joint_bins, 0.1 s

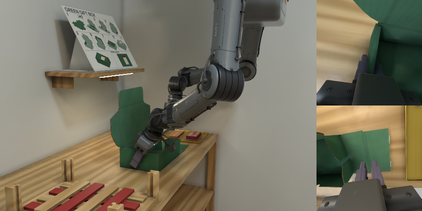R joints 1 19 -7 86 -72 -59 77, 388 -223 894, 6 19 -98, 3 -98 -19, 14. L joints -5 15 -44 82 21 -46 30, 396 121 826, 50 1 -87, 2 -100 0, 13. Torso joints 655. Base. Camera -161 1187 1241, 40 -90 -16, -92 -40 1

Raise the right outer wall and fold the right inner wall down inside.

129 133 133 116 131 144 115 39 128 128 128 128 128 128 128 18 128 128 128 128
